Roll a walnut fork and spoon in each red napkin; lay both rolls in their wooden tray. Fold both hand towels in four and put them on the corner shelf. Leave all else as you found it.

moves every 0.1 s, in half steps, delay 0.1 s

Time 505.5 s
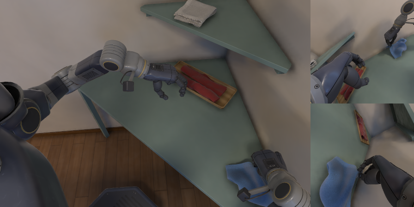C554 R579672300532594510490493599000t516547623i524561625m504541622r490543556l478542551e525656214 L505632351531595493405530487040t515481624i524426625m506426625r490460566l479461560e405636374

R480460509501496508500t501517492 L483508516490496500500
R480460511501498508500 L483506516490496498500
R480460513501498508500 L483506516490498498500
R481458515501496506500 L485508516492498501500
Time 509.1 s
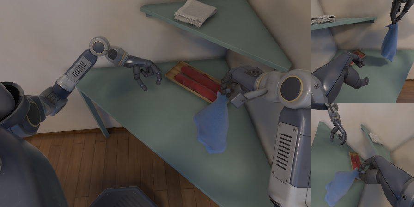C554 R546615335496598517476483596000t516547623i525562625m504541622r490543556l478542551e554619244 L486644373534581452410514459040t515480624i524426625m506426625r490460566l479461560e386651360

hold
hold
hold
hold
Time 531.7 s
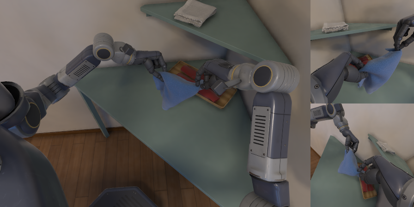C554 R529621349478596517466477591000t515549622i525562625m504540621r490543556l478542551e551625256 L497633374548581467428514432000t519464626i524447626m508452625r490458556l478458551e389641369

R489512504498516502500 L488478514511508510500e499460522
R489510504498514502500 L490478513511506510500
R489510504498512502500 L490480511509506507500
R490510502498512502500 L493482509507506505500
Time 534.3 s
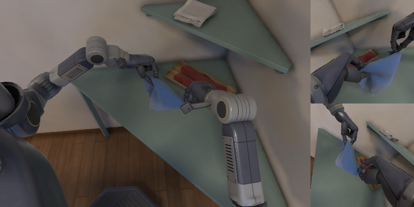C554 R520641345481597518486479597000t515549622i525562625m504540621r490543556l478542551e546638246 L488640374536592484423519440000t519464626i524447626m508452626r490458556l478458551e382640368

R490546488500502498500 L490548486510496500500
R491544491500502498500 L493546491512496500500
R495542495500502498500 L497544493512496500500
R500542500 L500544498512496500500
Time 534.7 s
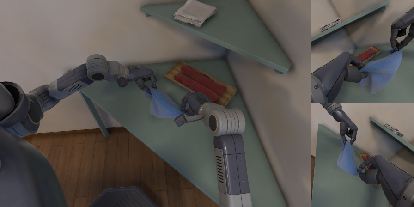C554 R518651343483597519488479597000t515550622i525562625m504540621r490543556l478542551e541645242 L486651372536593492424524440000t519464626i524447626m508452626r490458556l478458551e378648360

R505540505 L504542503514494498500
R510538512 L509542509517494497500
R514536516 L514540512517494497500e501524470
R515532519500500498500 L516538515515494496500e506522475
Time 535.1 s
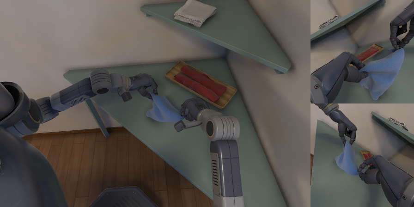C554 R520660345483597519488479597000t515550622i525562625m504540621r490543556l478542551e538650240 L487661373537593504427532440000t519464626i524447626m508452626r490458556l478458551e378656351

R517532521 L517538519515494496500i496514494
R517532519 L517538519517494497500
R517528519e501498508 L516536515517494497500
R516526517e501496508 L512534512515494496500
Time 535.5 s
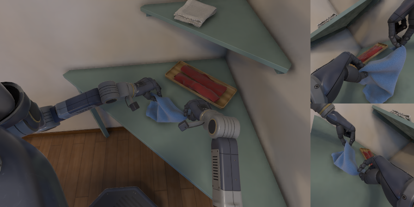C554 R523668349484597518488480597000t515550622i525562625m504540621r490543556l478542551e537651242 L492670378539591516431541441000t519463625i525447626m508452626r490458556l478458551e379661345

R512526514e498500510 L512534512513494496500m497510494
R510528514 L512534512511494494500
R510528514 L510534512511494494500
R512524516 L510532512513494496500
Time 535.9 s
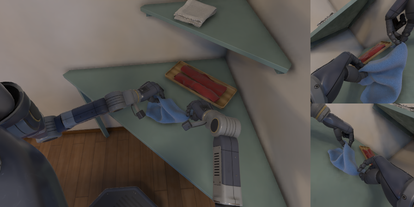C554 R527674353484597518488480597000t515550622i525562625m504540621r490543556l478542551e536651244 L495677381541587527435549442000t519463625i525447626m505452626r490458556l478458551e382666336

R510522514 L510532512513494496500
R510522514 L510530512513494494500
R510520512 L511528510511494496500
R505512507 L505516505507496497500
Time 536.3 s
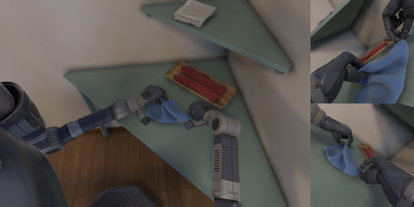C554 R529680357484597518488479597000t515550622i525562625m504540621r490543556l478542551e536652247 L498684384543583537439556444000t518463625i525447626m505452625r490458556l478458551e386671325

R502502502 L500506500
hold
hold
hold
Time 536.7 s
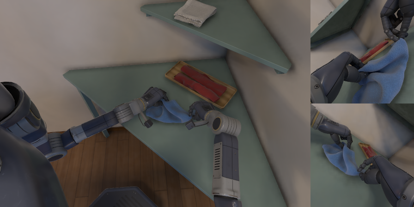C554 R530682358484597519488479597000t515550622i525562625m504540621r490543556l478542551e535652248 L499687385543581540441559445000t518463625i525447626m505452625r490458556l478458551e389672321

hold
Lt499479492i496512496m501507496l500500501
Lt498491496i498502498m501497498r500501502
Lt497505499i500489500m501486500r500502505l501502505
Lt496510499i500487499m500484500r500502509l501503507
Lt496511500i500486498m500482501
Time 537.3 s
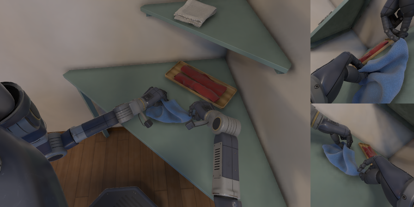C554 R530682358484597519488479597000t515550622i525562625m504540621r490543556l478542551e535652248 L499687385543581540441559445002t518463625i524445627m506448624r490459558l478459552e389672321

Lt498510500i500492498m500491500l500501504
Lt499506500i500498500m500497500r500500502
Lt499504499l500500501
L496496497
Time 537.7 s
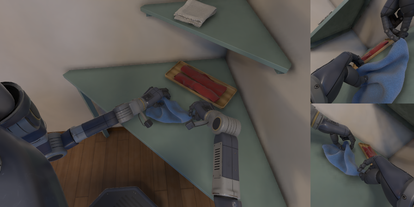C554 R530682358484597519488479597000t515550622i525562625m504540621r490543556l478542551e535652248 L499687385543581540441559445027t515474624i524432625m506432625r490460565l478461559e389672321

L493490493m500501500
L491486493t501497500i500502499
L489484492t502490499i499505499m500503499r500500498l501499499
L491484491t502484497i499507498m500506498r500500497l501500497
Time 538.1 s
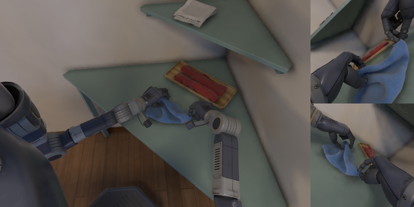C554 R530682358484597519488479597000t515550622i525562625m504540621r490543556l478542551e535652248 L498685384543581540441559445027t514476623i524434626m506434625r490460566l478461559e388672321

L491486491t502484496i499507498m500507497l501500497
L493488493t499505502i501496501m500498501r500500502l500500501
L494494497m500495502r500500502l500500502
hold
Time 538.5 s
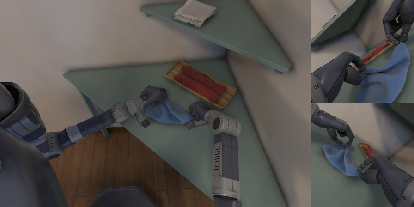C554 R530682358484597519488479597000t515550622i525562625m504540621r490543556l478542551e535652248 L496682383543581540441559445006t516461621i523440624m506439623r490460564l479461557e386672322

Lt500505501r500500501l500500501
hold
hold
L498498498
hold
hold
L498498498
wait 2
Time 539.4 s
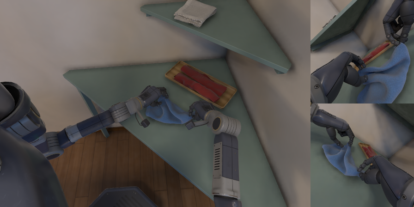C554 R530682358484597519488479597000t515550622i525562625m504540621r490543556l478542551e535652248 L496682383543581540441559445024t515473624i524434626m506434625r490460566l479461559e386672322

L501490506493502509500t500503500i500496500m500497500e508494538
L506482511485502518500t500507500i500493500m500493500e516484577
L513480510483504520500
L511486510483502520500
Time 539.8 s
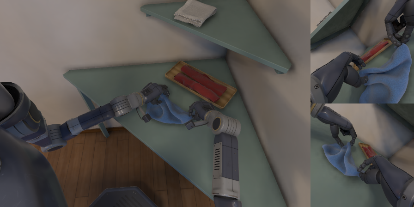C554 R530682358484597519488479597000t515550622i525562625m504540621r490543556l478542551e535652248 L497680384536587533435549442032t515476624i524429626m506429625r490460566l479461559e387670330

L507492507483502518500
L505498505485502518500
L503506505485502518500
L504508503485502516500
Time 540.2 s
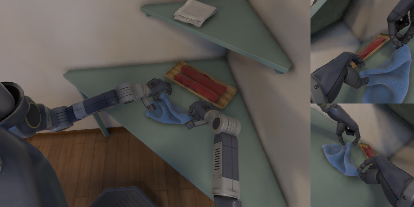C554 R530682358484597519488479597000t515550622i525562625m504540621r490543556l478542551e535652248 L498679386524595521429532438037t515479624i524427626m506427625r490460566l479461559e392663347

L502512500
L500514498
L498518500500500500500
L498518500
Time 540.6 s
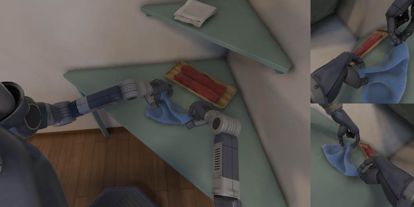C554 R530682358484597519488479597000t515550622i525562625m504540621r490543556l478542551e535652247 L499683386519597516427524437038t515479624i524427626m506427625r490460566l479461559e394661351

L498512498
hold
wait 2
Lt500494500i500506500m500505500
hold
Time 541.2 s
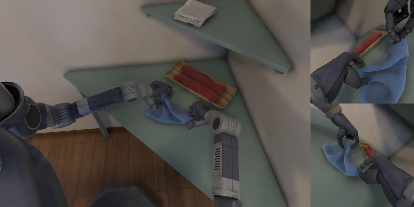C554 R530682358484597519488479597000t515550622i525562625m504540621r490543556l478542551e535652247 L499685386518597516427524437038t515479624i524427626m506427625r490460566l479461559e394661350

Lt500494500i500506500m500505500
Lt500495500i500506500m500505500
Lt500495500i500506500m500505500
Li500506500m500505500
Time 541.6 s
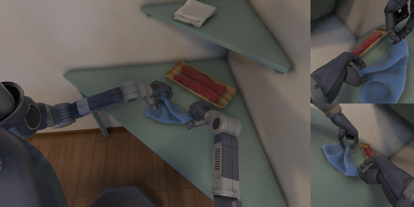C554 R530682358484597519488479597000t515550622i525562625m504540621r490543556l478542551e535652247 L499685386518597516427524437025t515473624i524434626m506433625r490460566l479461559e394661350

Lt500496500i499506500m500505500
Lt500495500i499506500m500505500
Li500506500m500505500
Lt500495500i500506500m500505500
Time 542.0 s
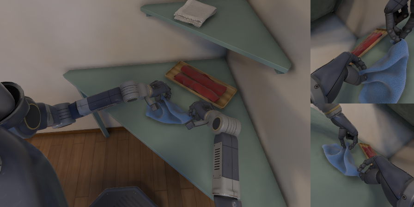C554 R530682358484597519488479597000t515550622i525562625m504540621r490543556l478542551e535652247 L499685386518597516427524437013t515468625i524441626m506439625r490460566l479461559e394661350

Lt500495500i500507500m500505500
Lt500495500i500507499m500505500
Lt500494499i500508498m500506499
Lt500492499m500506499
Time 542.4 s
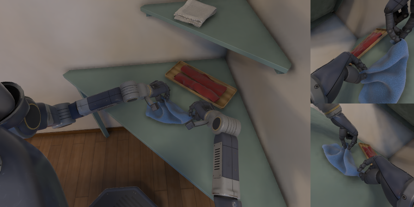C554 R530682358484597519488479597000t515550622i525562625m504540621r490543556l478542551e535652247 L499685386518597516427524437005t515465625i524447626m506444626r490460566l479461559e394661350

Lt500496499i499504499m500506499
Lm500507499
Lt500493498i498505498m500503498
Lt501485496i497508497m499505497r500500499l500500499
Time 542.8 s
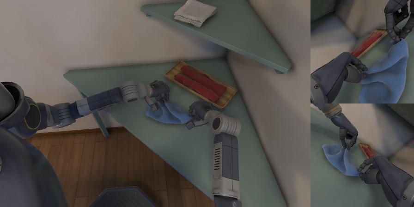C554 R530682358484597519488479597000t515550622i525562625m504540621r490543556l478542551e535652247 L499685386518597516427524437003t515466626i525449626m507447627r490460566l479461559e394661350

Lt502477493i496511496m499508495r500500497l500500497
Lt503472490i496512495m499511494l501500497
Lm499511494r500500497
Lt503473490r500500497l501499498
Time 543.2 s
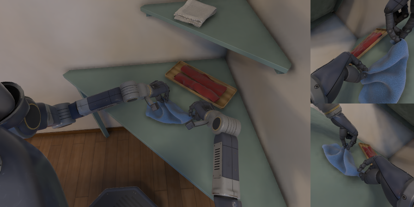C554 R530682358484597519488479597000t515550622i525562625m504540621r490543556l478542551e535652247 L499685386518597516427524437000t515465626i527452625m508447626r490460563l479461557e394661350

Li493510496l501500498
Lr500500497l500500498
Lr500500497l500500498
Li496513495l500500498
Lr500499497l500499498
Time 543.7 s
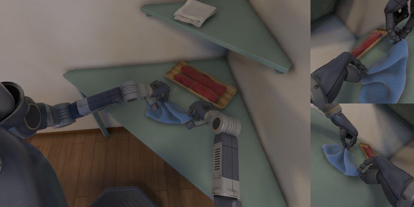C554 R530682358484597519488479597000t515550622i525562625m504540621r490543556l478542551e535652247 L499685386518597516427524437000t513464626i523450626m507448626r490460559l479460554e394661350

L498498500l500499498
R498490498 L496488497498500500500
R499478496 L496472497496502499500r499499499l500499499
R499468496 L496462497496502499500e502482525
R497466495 L497460495496502499500r499499499l500499499e502480527
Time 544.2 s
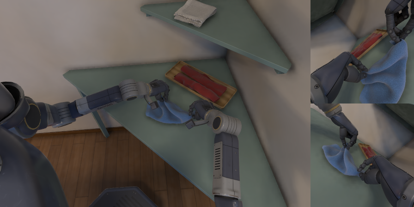C554 R530680358484597519488479597000t515550622i525562625m504540621r490543556l478542551e536651247 L498682386519597514426523437000t514464626i524451625m507447626r490459557l479459551e394661351

R495466495 L495460495494500501500r500498499
R495464495 L495458495494500499500
R495460495 L495454493494502499500
R495456493e518478503 L493452493494504499500
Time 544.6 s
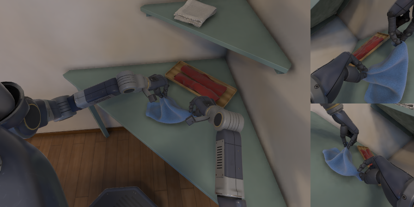C554 R529672357484597519488479597000t515550622i525562625m504540621r490543556l478542551e538649248 L498673385519598510426521436000t514464626i524451625m507448626r490457556l478458551e395657356

R495454493 L493450493494504499500
R493452491 L493448493494504497500
R491448491 L493446493494504497500
R493448491 L491446493494504499500e504472527
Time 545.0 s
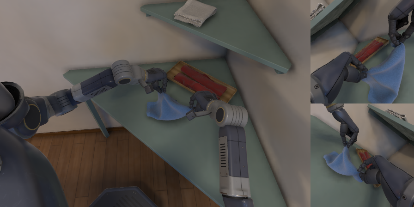C554 R529662356484597519488479597000t515550622i525562625m504540621r490543556l478542551e541645248 L497663383521598505425519437000t514464626i524451625m507448626r490457556l478458551e395653361

R493448491 L493446493494504499500e506470529
R493450493 L493448495494502497500e506472525
R493452493 L495450493496502497500
R493450493 L495450493
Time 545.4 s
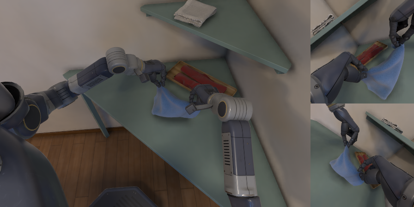C554 R527651354484597519488479597000t515550622i525562625m504540621r490543556l478542551e544640249 L495651382522598501423518438000t514464626i524451625m507448626r490457556l478458551e396647366

R495452493 L495452493498500500500
R495454493 L495452495496500499500
R495454495e515470508 L495454495
R495454495 L495454495498502498500
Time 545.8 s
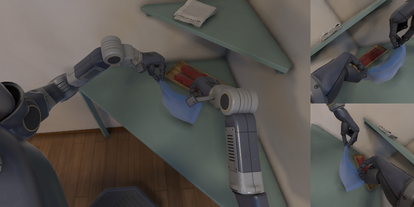C554 R526641353484597519488479597000t515550622i525562625m504540621r490543556l478542551e547635251 L494641381523597499423517438000t514464626i524451625m507448626r490457556l478458551e399641371

R495454493 L495454495
R495456495 L495456495498500498500
R496470497 L497472495
R498488498
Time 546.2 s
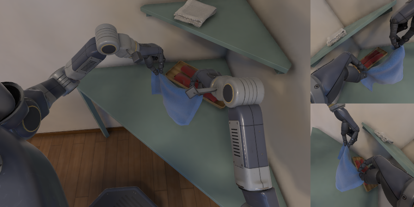C554 R526631352484597519488479597000t515550622i525562625m504540621r490543556l478542551e550629253 L494631380524597497423517439000t514464626i524451625m507448626r490457556l478458551e401636374

L498498500
hold
hold
hold
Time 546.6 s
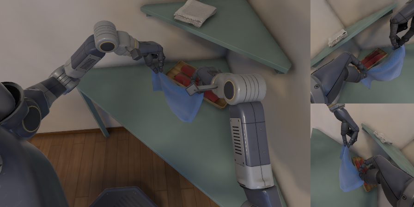C554 R526630352484597519488479597000t515550622i525562625m504540621r490543556l478542551e550628254 L493630380524597497423517439000t514464626i524451625m507448626r490457556l478458551e401635374

hold
hold
hold
hold
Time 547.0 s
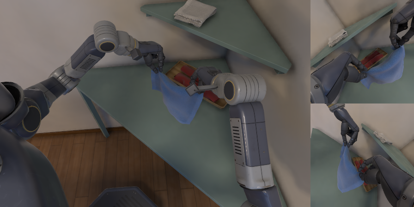C554 R526630352484597519488479597000t515550622i525562625m504540621r490543556l478542551e550628254 L493630380524597497423517439000t514464626i524451625m507448626r490457556l478458551e401635374

hold
hold
hold
hold
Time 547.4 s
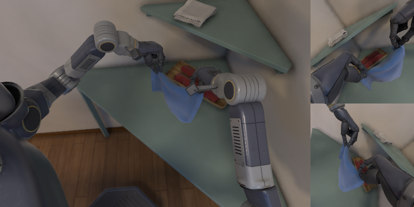C554 R526630352484597519488479597000t515550622i525562625m504540621r490543556l478542551e550628254 L493630380524597497423517439000t514464626i524451625m507448626r490457556l478458551e401636374

hold
hold
hold
hold
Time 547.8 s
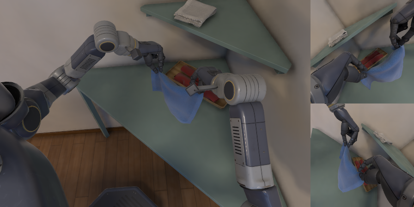C554 R526630352484597519488479597000t515550622i525562625m504540621r490543556l478542551e550628254 L493630380524597497423517439000t514464626i524451625m507448626r490457556l478458551e401636374

hold
hold
hold
hold
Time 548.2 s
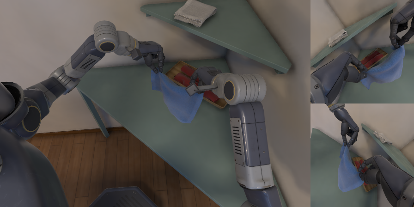C554 R526630352484597519488479597000t515550622i525562625m504540621r490543556l478542551e550628254 L493630380524597497423517439000t514464626i524451625m507448626r490457556l478458551e401636374

hold
hold
hold
hold
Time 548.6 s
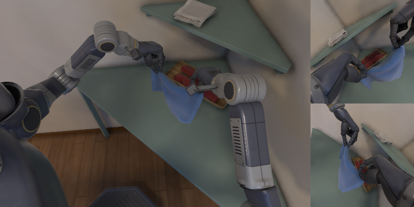C554 R526630352484597519488479597000t515550622i525562625m504540621r490543556l478542551e550628254 L493630380524597497423517439000t514464626i524451625m507448626r490457556l478458551e401636374

B499503502
B497513509
B494527519
B491540529
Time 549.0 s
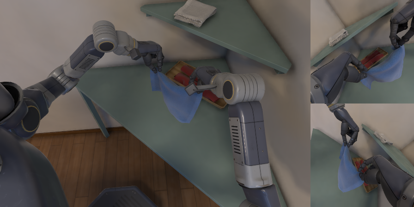C554 R524630353483597519487479597000t515550622i525562625m504540621r490543556l478542551e548628256 L491630381524597498424517438000t514464626i524451625m507448626r490457556l478458551e398635375

B488549536
B485555540
B485557542
B485556541
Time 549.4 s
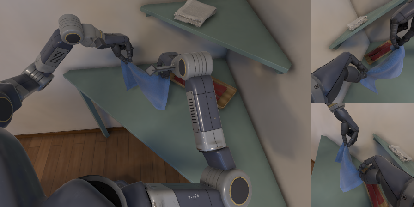C554 R493630373482597517477479595000t515549622i525562625m504540621r490543556l478542551e529628278 L458630397524597500431517430000t514464626i524451625m507448626r490457556l478458551e367636380

B487551537
B489542531
B492531524
B496518514
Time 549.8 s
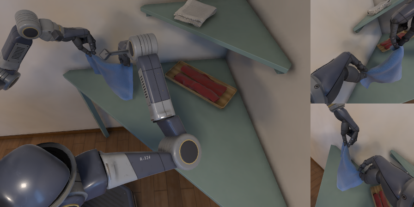C554 R458630389481597514466480592000t515549622i525562625m504540621r490543556l478542551e505628298 L420630409525597502439518423000t513464626i524451625m507447626r490457556l478458551e333636382

hold
hold
hold
R496498497
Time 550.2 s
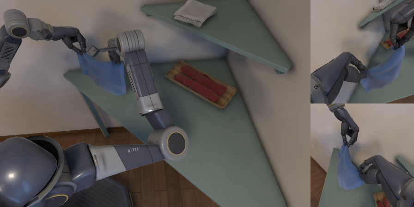C554 R452630392480597514464479591000t515549622i525562625m504540621r490543556l478542551e500628302 L414630411524597503441517421000t513464626i524451625m507447626r490457556l478458551e326635383

hold
hold
hold
hold
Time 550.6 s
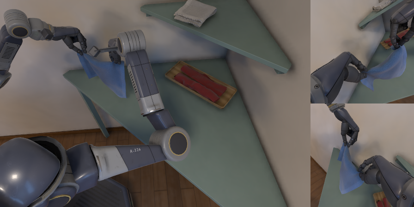C554 R451630392480597514464479591000t515549622i525562625m504540621r490543556l478542551e500628303 L413630411524597503441517421000t513464626i524451625m507447626r490457556l478458551e326636382

hold
hold
hold
hold
